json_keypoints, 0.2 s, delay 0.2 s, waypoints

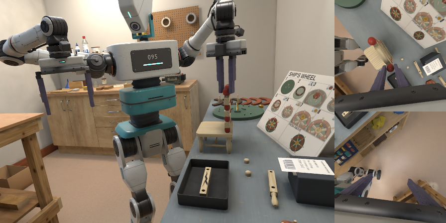R 285 -389 246, 0 0 -100, 0 -100 0, 128. L 503 113 249, 0 0 -100, 95 32 0, 29. Base. Camera 1090 -437 392, -86 44 -25, 48 87 -9
{"right": {"points": [284.6, -389.3, 365.8, 284.7, -315.4, 245.8, 284.7, -463.4, 245.8]}, "left": {"points": [502.8, 113.4, 368.7, 525.9, 121.3, 248.7, 479.9, 105.6, 248.7]}, "base": [0.0, 0.0, 0.000]}

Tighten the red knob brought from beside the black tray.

{"right": {"points": [284.8, -389.2, 365.8, 284.8, -315.2, 245.8, 284.9, -463.2, 245.9]}, "left": {"points": [502.7, 113.3, 368.9, 512.5, 116.6, 248.9, 493.2, 109.9, 248.9]}}
